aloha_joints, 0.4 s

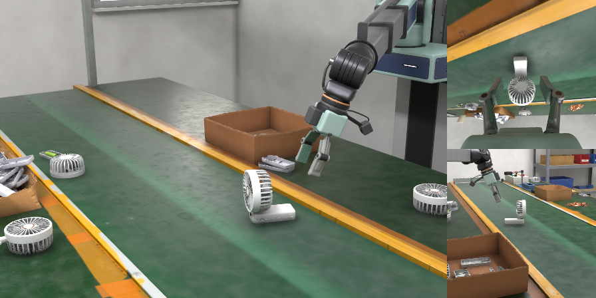R joints -36 86 216 212 -20 -77 57, 843 474 128, 32 -18 -93, 32 94 -7, 69. Torso joints 669. Camera 1655 1448 558, -50 -82 -30, -85 52 -1
[-0.620, 1.492, 0.216, 0.212, -0.345, -1.341, 0.989, 0.72, 0.669]

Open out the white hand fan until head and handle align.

[-0.594, 1.434, 0.226, 0.222, -0.360, -1.292, 0.990, 0.72, 0.669]
